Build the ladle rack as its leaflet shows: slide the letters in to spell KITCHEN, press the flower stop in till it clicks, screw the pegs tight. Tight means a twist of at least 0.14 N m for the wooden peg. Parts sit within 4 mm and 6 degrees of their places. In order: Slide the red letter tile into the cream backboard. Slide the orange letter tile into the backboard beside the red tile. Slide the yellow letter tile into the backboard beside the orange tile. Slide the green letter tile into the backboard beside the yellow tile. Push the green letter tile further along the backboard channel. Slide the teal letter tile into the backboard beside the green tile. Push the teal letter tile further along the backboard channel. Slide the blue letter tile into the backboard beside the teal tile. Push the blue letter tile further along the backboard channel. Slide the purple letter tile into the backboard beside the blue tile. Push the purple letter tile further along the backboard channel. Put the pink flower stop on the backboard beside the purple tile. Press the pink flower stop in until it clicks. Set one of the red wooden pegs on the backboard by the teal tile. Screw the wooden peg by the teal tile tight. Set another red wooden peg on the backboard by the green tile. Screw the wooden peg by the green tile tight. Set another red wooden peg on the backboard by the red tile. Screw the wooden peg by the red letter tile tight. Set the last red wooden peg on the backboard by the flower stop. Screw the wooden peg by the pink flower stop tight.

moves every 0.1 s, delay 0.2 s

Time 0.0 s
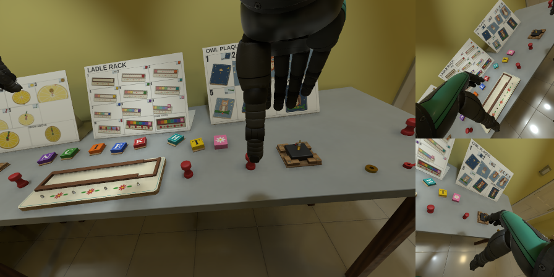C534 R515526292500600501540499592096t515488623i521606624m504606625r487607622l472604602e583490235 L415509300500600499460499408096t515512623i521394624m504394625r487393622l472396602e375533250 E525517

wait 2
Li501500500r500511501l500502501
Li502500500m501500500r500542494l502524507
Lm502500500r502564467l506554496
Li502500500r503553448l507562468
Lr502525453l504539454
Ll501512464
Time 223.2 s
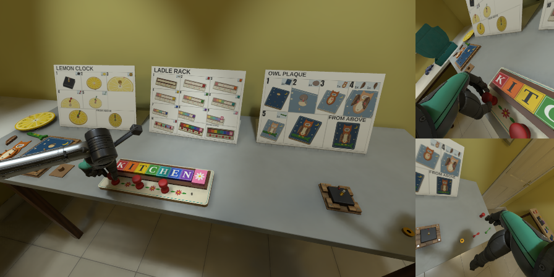C539 R620554292500600500584500554096t515488623i521606624m504606625r487607622l472604602e628532202 L421609334497600501582503443019t516469623i524435624m506436624r490460563l479461557e381544262 E511532

L499500500498533501500r500500497l500500498
L499500499498551501500t502475490l500500498
L500500498498558501500r500499497l500499498
L500500498498556500500
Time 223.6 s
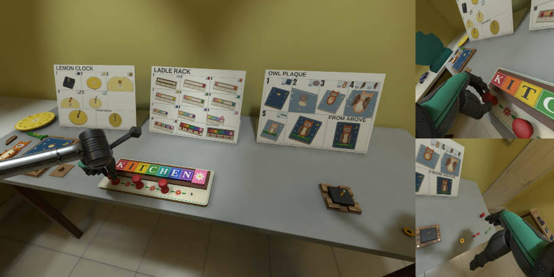C539 R620554292500600500584500554096t515488623i521606624m504606625r487607622l472604602e628532202 L421609334497600500563502422018t516469624i524435624m506437624r490460560l479460554e377538254 E511532

L501500498498550500500l500499498
L501500498498544500500
L501500499499540500500r499499499
L501500499499537500500
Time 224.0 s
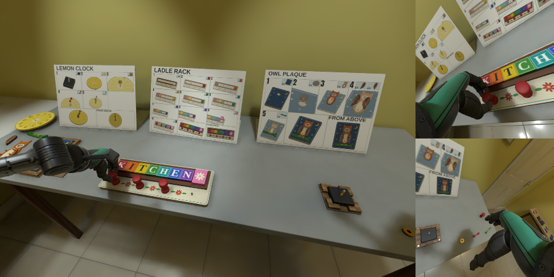C539 R620554292500600500584500554096t515488623i521606624m504606625r487607622l472604602e628532202 L421609333496600500494499400018t516469623i524435624m506436624r490459557l478459552e375530243 E511532

L501500499499535500500
L501500499498534500500t501475490i498513496r500499499l500499499
L501500499498536500500
L501500499498539500500
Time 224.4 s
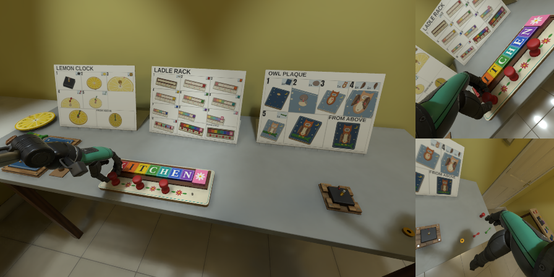C539 R620554292500600500584500554096t515488623i521606624m504606625r487607622l472604602e628532202 L421609333497600500445498416018t516469624i524435624m506437624r490458557l478459552e375529243 E511532

L502500499498543500500
L502500499498550500500
L502500498498556500500
L502501498498558501500
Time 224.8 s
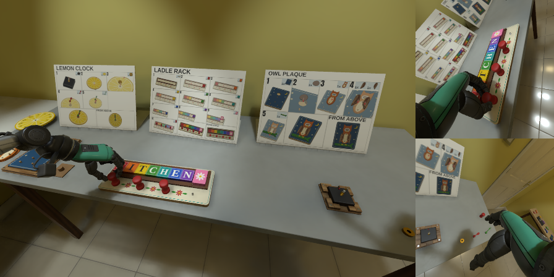C539 R620554292500600500584500554096t515488623i521606624m504606625r487607622l472604602e628532202 L421609333497600500409497459018t516470624i523435624m506437624r490458556l478458551e376536251 E511532

L502501498498553501500t500482494i499509498m500507497
L502501499498531501500t500494498i500502499m500502499
L501500499499504501500t501500500i500499500m500499500
L499500500500475501500t500501500i500498500m500498501
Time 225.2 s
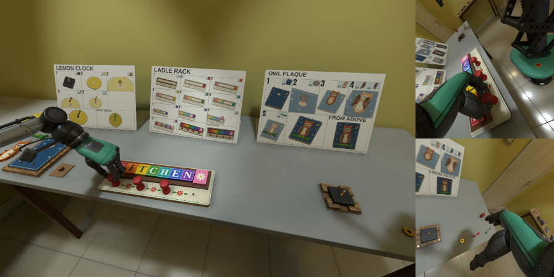C539 R620554292500600500584500554096t515488623i521606624m504606625r487607622l472604602e628532202 L422608333499600501406498533019t516471624i524436624m506438624r490458556l478458551e382545265 E511532

L498500501501454501500i500497500m500497500
L498500501502443501500t500501499i500497500m500497500
L498499501503443500500t500507500i500493500m500493500r500501502l500501501
L499499500503449499500t499509500i500491501m500492501r500501504l500502504
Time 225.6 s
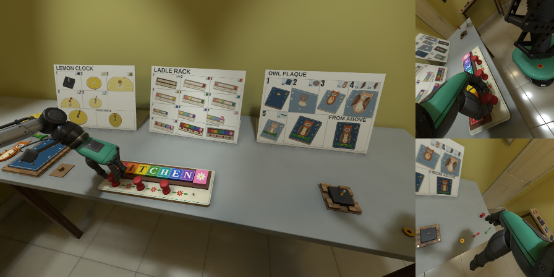C539 R620554292500600500584500554096t515488623i521606624m504606625r487607622l472604602e628532202 L422609333497600500400497493024t516473624i524433624m506435624r490458556l478458551e377538255 E511532

L499499500503455499500t499507501i500494501l501502506
L499499501503459500500i500499501r500501507l501501503
L500498501502463500500r500501505l500500502e498489487
L501498501502465499500i500501500m501499501r500501505l500500502
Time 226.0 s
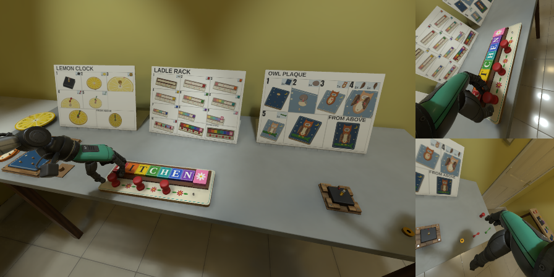C539 R620554292500600500584500554096t515488623i521606624m504606625r487607622l472604602e628532202 L421609333497600500428498430040t515481624i524424625m506427625r490459560l478460555e375529244 E511532

L500499501502466499500r500500502
L500500500502463500500r500500502
L500500501502460500500l500500502
L500499502503457500500t500496500i500503500m500503500l501501502
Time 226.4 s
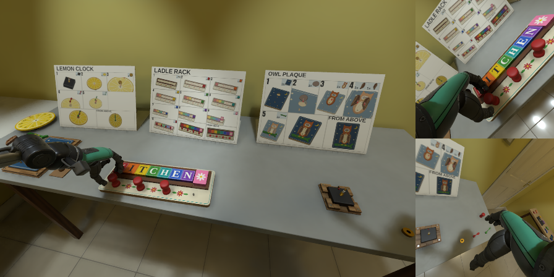C539 R620554292500600500584500554096t515488623i521606624m504606625r487607622l472604602e628532202 L421609333497600499470499404040t515481625i524426626m507426626r490460565l478460557e375528243 E511532

L500499501502452500500t500495499m500503499
L500499501502446499500t500488498i499506499m499506498r500500497l501500499
L500500501502442499500t500499500i500504500m500505500r499500500l500500501
L500500501502445500500t501501500i500508500m500509500r500500501
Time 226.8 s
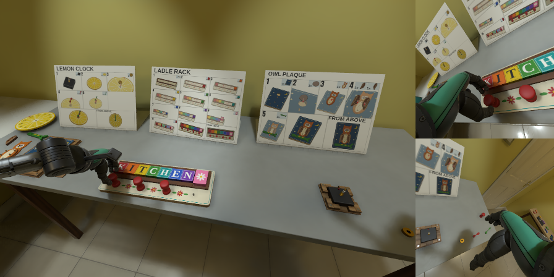C539 R620554292500600500584500554096t515488623i521606624m504606625r487607622l472604602e628532202 L421609334498600500533501406035t515479624i524428625m507428625r490460566l479461559e376536251 E511532

L501501500501464501500t501497500i500501500m500500501r500500501l500500501
L501500499499485501500t502482496i499507498m500505498r500499498l500500498
Lt502471491i498511496m499509495r500500497l501500497
Lt503471490i499512496m499512495r500500497
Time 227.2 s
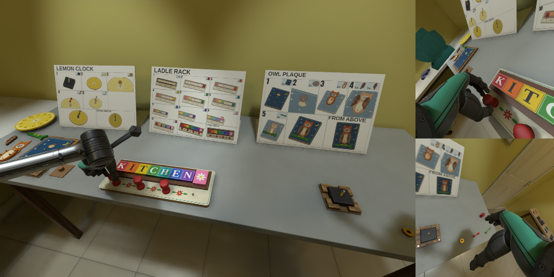C539 R620554292500600500584500554096t515488623i521606624m504606625r487607622l472604602e628532202 L421609334497600501582503442027t515476624i523434625m506434625r490460566l479461560e381546261 E511532

L499500500i498514496m499511496r500500497l501499497
L499500500500500500500r500500497
L499500500500511500500t502478492i498513496m500509497r500500497l500500498
L499500501499532501500t503475490i498514495m500509496r500500497l500500498
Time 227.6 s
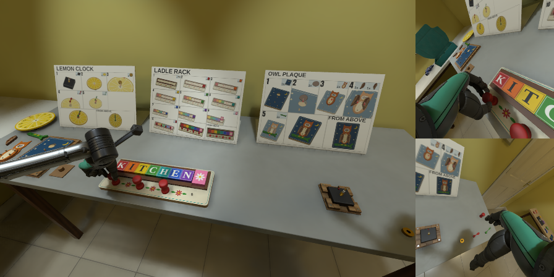C539 R620554292500600500584500554096t515488623i521606624m504606625r487607622l472604602e628532202 L421609334497600500582503443019t515470623i523435625m505437624r490460562l479460556e381546262 E511532

L499500501498548501500t502477492i499513496m501508497l500500498
L499500500498554501500t502475490i498514495m500509496r500499497l500499498
L499500499498554500500l500499498
L500501499498552500500r500499498l500499498
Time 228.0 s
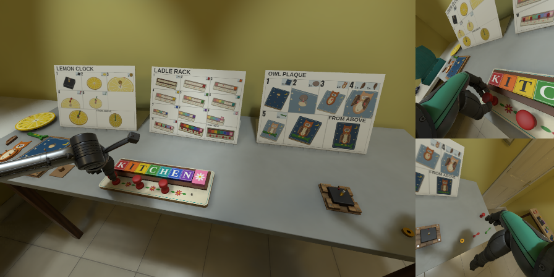C539 R620554292500600500584500554096t515488623i521606624m504606625r487607622l472604602e628532202 L421609334497600500547502412018t516470623i524435625m506437624r490460559l479460554e376535251 E511532

L500500499498548500500t501475491i498515495r500499498
L500500499498542500500
L500500500499536500500
L500500500499533500500r499498499
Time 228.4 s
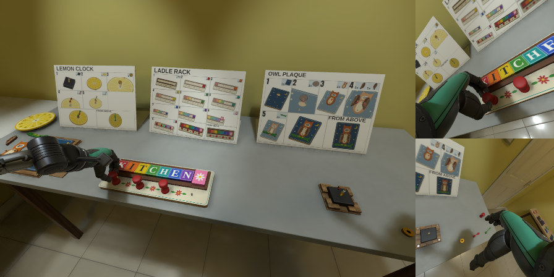C539 R620554292500600500584500554096t515488623i521606624m504606625r487607622l472604602e628532202 L421609334497600500479499402018t516469623i523435625m505437624r490458557l478459551e375527244 E511532

L500500500499533500500
L500500500498534500500
L500501499498534500500
L501502499499530500500t499481493i499513496m501506497l500499499
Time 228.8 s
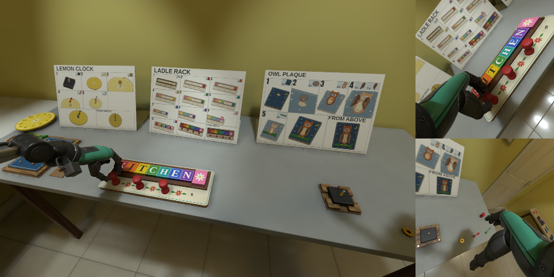C539 R620554292500600500584500554096t515488623i521606624m504606625r487607622l472604602e628532202 L421609334497600500437498422018t516469624i523435625m505437624r490457556l478459551e375529245 E511532

L501504499499524500500m501506498
L501504499499515500500t497478492i499514496m501507498
Lt497475490i498515495m500508497
L501504499500502500500t496475490
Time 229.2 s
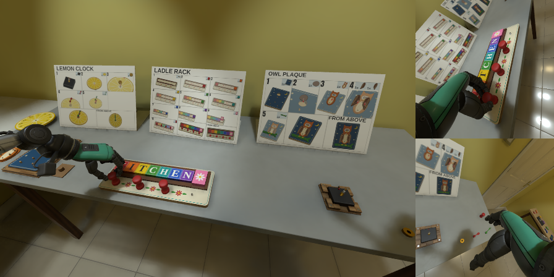C539 R620554292500600500584500554096t515488623i521606624m504606625r487607622l472604602e628532202 L421609334497600501413498451018t519470624i524435625m505438623r489457555l478458550e376534249 E511532

hold
Lm501508497
Lt496473490i498516495m501509497
L501504499499507501500t496472488i498517494m501509496
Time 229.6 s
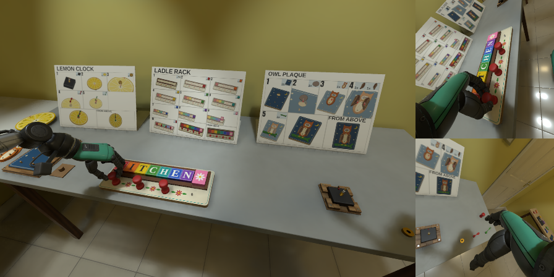C539 R620554292500600500584500554096t515488623i521606624m504606625r487607622l472604602e628532202 L421609334498600501411499454018t519469623i524435625m505438624r489457555l478458550e376534250 E511532

L501504499499515501500
L501504499499514500500t495472488
L501504499499507500500
hold
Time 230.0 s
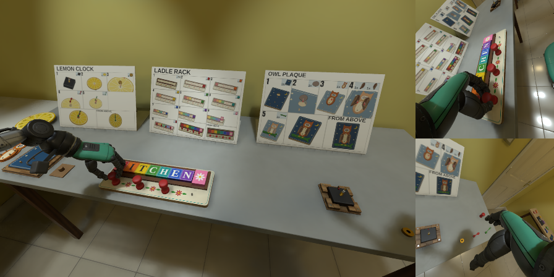C539 R620554292500600500584500554096t515488623i521606624m504606625r487607622l472604602e628532202 L421609334498600501406498466017t519469623i525436625m505438623r489457555l478458550e376536252 E511532

hold
L501501499500493501500
L501500499500486500500t496479492i497512496m500507497
L501499499500483500500t498492498i499504499m500503499
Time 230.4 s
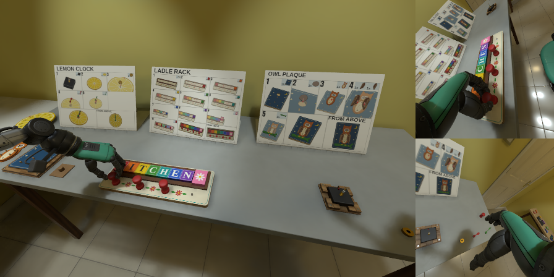C539 R620554292500600500584500554096t515488623i521606624m504606625r487607622l472604602e628532202 L421609334497600501407498464017t518469623i525436625m505438624r489457555l478458550e376536251 E511532

L501499499501486500500t502500500i500499500m500501500
L500499500501491500500t503501500i500498500m500500499
L500499500t503501500i500498500m500499500
L500497500t502501500i500497500m500498500
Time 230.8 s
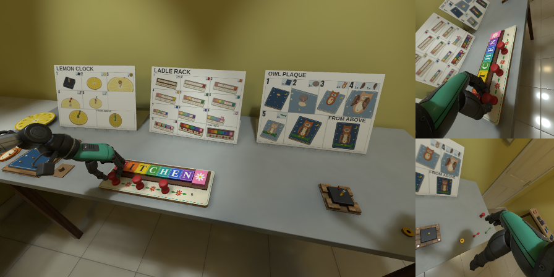C539 R620554292500600500584500554096t515488623i521606624m504606625r487607622l472604602e628532202 L421609334498600501416498446021t517472624i525435625m505436624r489457555l478458550e375532248 E511532

L500494500t500505500i500494500m500494500r500501501l500501501
L500487500t498512500i500489501m501488501r501503503l501502503
L500482500t497510500i499491500r500502506l501502506
L500485500r500501504l501501504
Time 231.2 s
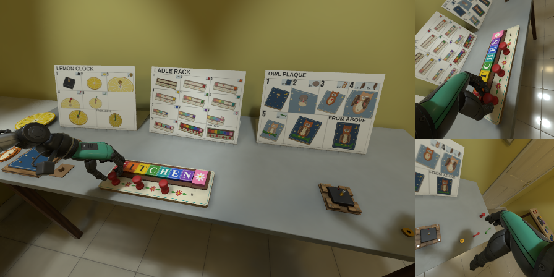C539 R620554292500600500584500554096t515488623i521606624m504606625r487607622l472604602e628532202 L421606334498600501416498446033t518477624i525429625m505430624r490458557l478459551e375531247 E511532

Li499498500r500499505l501502503
Lm500499500r500501505l501502503
Ll501501504
L502499499r500501503
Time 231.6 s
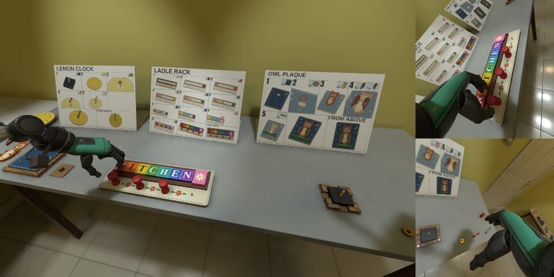C539 R620554292500600500584500554096t515488623i521606624m504606625r487607622l472604602e628532202 L421603334497600501416498446045t516483624i524423625m506423625r490459563l479461557e375530247 E511532

L510495499
L522490498499501500500t499500500
L538491497
L551494496
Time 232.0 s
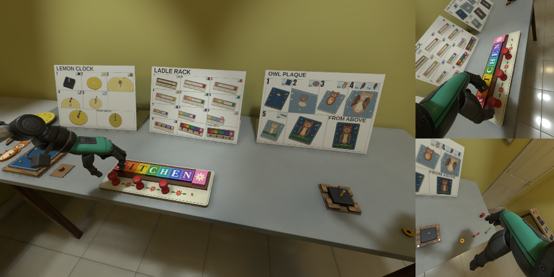C539 R620554292500600500584500554096t515488623i521606624m504606625r487607622l472604602e628532202 L425601334498600500416498446046t516484624i524423625m506423625r490460566l479461559e375531247 E511532

L558496496500501499500
L559497495
L558497495499501498500
L558496495499501498500
